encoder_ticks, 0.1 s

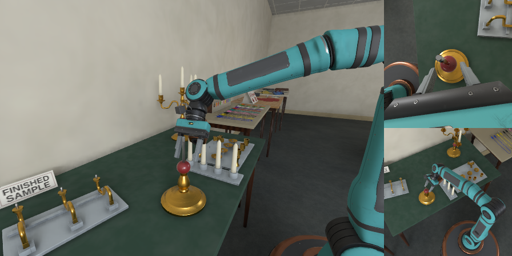R joints -31 -4 113 31 72 81, 470 375 159, -24 43 -87, 87 49 0, 58. Base. Camera 35 679 411, 77 -58 -28, -60 -80 1
1695,2005,3338,2405,2869,2974,58,0,0,2048

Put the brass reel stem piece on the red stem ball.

1740,1959,3336,2322,2891,3038,58,0,0,2048
